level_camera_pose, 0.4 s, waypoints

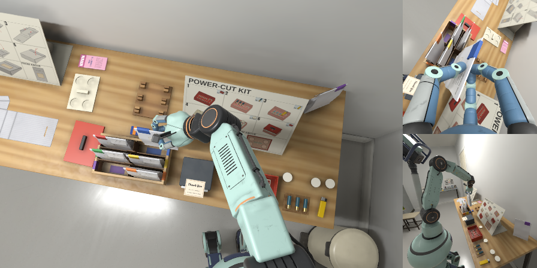R -123 858 197, -66 74 11, 14 -2 99, 5, tips 0 -16 147, 7 5 145, -5 5 146. Base. Camera 1222, 0 98 21, 100 0 0
R469715299434574511514498599005t500500500i500500500m500500500 B500500500

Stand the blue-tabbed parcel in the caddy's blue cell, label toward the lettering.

R456722299433573511514498599000t500512494i489493493m512490491
